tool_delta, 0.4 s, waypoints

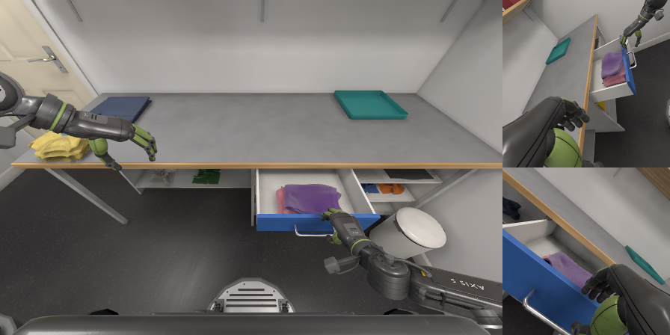R 257 560 221, -2 95 31, -5 -31 95, 43, tips 15 18 124, 21 76 125, 4 76 125, -13 77 121, -27 79 109. L -294 305 291, 1 100 1, -88 1 -47, 63, tips 15 -8 125, 21 -85 125, 4 -85 125, -13 -86 122, -28 -88 109. Base. Head 0 49. Camera 1353, 0 75 66, 100 0 0

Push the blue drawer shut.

R499463541450496506501t500500500i500500500m500499499r500500500l500499499 L500500500500500500501t500501500i500499500m500500500l500500500 B500500500 E500500
